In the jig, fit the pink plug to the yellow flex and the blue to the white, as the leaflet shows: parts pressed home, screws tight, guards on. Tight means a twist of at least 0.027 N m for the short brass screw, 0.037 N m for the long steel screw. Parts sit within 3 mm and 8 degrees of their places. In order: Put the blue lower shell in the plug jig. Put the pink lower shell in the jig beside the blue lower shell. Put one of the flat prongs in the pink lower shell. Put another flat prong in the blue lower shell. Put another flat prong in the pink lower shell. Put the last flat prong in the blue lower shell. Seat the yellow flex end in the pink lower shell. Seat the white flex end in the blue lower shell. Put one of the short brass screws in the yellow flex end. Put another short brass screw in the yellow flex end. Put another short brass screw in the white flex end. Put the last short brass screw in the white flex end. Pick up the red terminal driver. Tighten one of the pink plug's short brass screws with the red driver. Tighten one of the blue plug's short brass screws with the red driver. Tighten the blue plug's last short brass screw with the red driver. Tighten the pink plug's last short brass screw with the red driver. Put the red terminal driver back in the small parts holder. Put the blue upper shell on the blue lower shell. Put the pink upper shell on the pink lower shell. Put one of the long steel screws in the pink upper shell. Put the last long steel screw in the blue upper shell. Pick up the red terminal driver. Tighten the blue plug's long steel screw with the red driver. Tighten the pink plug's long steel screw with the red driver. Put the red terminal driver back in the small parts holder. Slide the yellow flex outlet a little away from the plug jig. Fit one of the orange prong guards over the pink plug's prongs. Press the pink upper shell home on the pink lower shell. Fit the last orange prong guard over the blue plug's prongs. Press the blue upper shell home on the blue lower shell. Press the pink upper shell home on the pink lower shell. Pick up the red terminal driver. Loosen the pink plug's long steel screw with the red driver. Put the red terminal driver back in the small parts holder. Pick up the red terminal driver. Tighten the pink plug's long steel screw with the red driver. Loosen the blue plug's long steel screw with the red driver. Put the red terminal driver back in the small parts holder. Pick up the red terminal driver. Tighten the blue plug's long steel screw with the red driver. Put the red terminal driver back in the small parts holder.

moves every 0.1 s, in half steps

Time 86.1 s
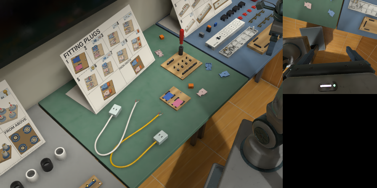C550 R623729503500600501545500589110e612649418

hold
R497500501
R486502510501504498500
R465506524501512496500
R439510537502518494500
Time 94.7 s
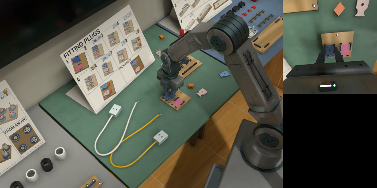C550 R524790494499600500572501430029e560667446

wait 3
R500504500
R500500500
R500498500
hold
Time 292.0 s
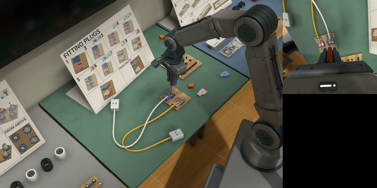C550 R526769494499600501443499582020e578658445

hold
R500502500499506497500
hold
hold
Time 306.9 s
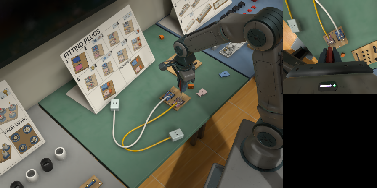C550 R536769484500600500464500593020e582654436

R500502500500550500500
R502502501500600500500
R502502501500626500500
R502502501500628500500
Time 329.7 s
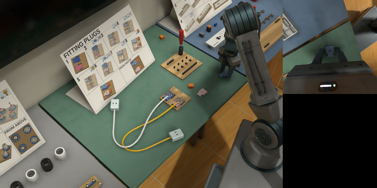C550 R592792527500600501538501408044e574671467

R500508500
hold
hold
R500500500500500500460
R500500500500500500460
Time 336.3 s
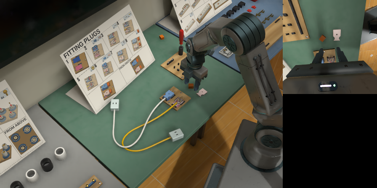C550 R548781498499600501568501426045e569660438

R576530512498508499500
R544536506500504500500
R518528502
R504514499
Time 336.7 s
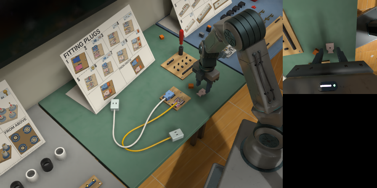C550 R562787500500600501564501423045e570661444

hold
hold
hold
R500500500500502500500
hold
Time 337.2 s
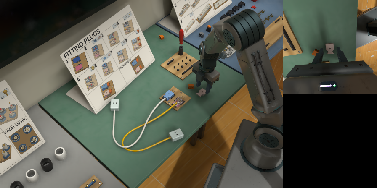C550 R562788500500600501564501423045e570661444

hold
R502510501
R502520501
R502526501
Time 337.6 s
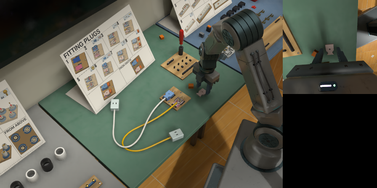C550 R562789500500600501563501423045e569662445

R500522500
R500514500500498500500
R499508502
hold
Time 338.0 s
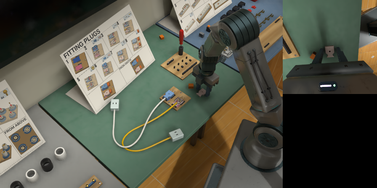C550 R562793500500600501564501423045e567664447

hold
hold
R500500500500500500460
R500500500500500500460
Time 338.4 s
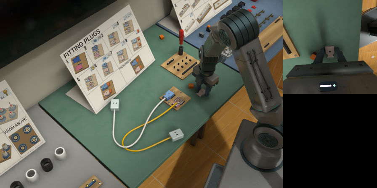C550 R562793500500600501564501423030e567664448

R500500500500500500460
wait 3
R500492500
R499484497
R495468496
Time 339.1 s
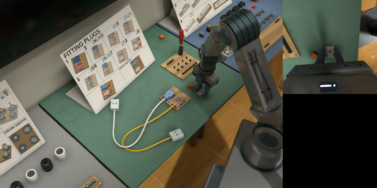C550 R562792500500600501564501423030e568663447

R487454494
R464448482500496500500
R439452467500494500500
R420470455501492498500
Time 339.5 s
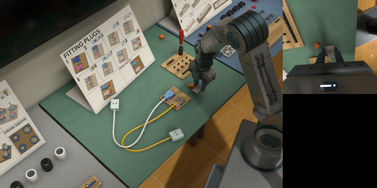C550 R555782496500600501566501425030e571659438

R413488450500490500500
R414504453498490499500
R425514458498492499500
R448522472
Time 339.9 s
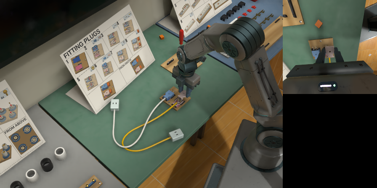C550 R538782487501600500570500429030e565660432

R471524484499498502500
R489516494
hold
hold
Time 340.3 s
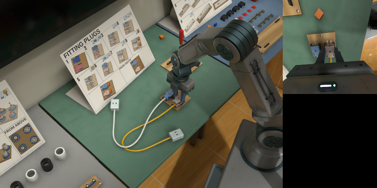C550 R534785485500600500571500430030e562662432

hold
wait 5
R500508500
R500514500
R500516500
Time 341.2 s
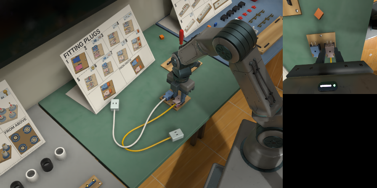C550 R534786485500600500571500430030e561662433

R500512500502500501500
R500508500
R500508500
R500508500
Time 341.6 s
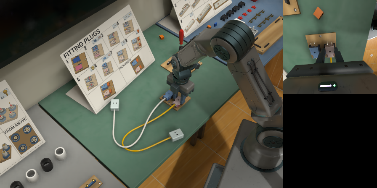C550 R534788485500600501571501429030e560663434

R500508500
hold
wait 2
R500504500
R500502500
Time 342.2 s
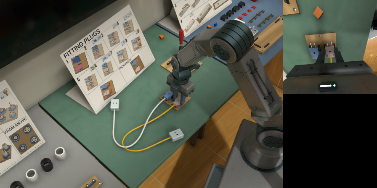C550 R534789485500600501571501430030e560663434

R500500500
R500498500
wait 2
R500498500500500500514
R500498500500500500509
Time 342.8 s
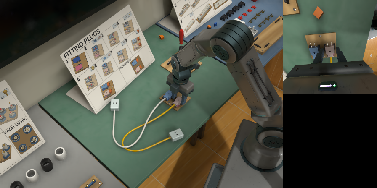C550 R534789485500600501571501430041e560663434

hold
hold
R500496500
R500488500
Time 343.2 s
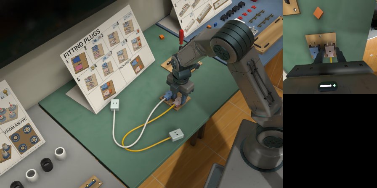C550 R534788485500600501571501430039e560663433

R499476508
R497466522
R493466548500500500476
R489472577
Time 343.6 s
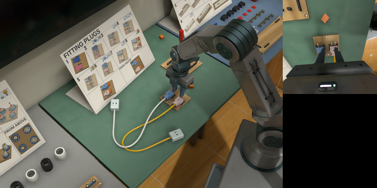C550 R533782489500600501571501430030e562662433

R486484599
R484494606
R483500608
R484502606
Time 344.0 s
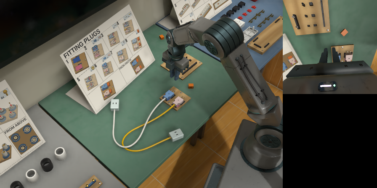C550 R530780510500600501571501430015e557669445

R483500608
R483500608
R484504604
R487512597
